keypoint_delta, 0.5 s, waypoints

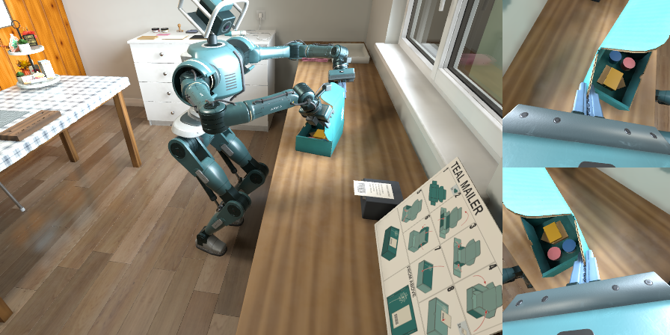R 263 533 1072, 52 74 43, 71 -10 -70, 2. L 390 531 1340, 1 74 -67, -99 9 10, 2. Base. Camera 694, -2 56 83, 100 4 0

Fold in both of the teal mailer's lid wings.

R457513558563483428541483425 L426513496592484497580484515 B500500500
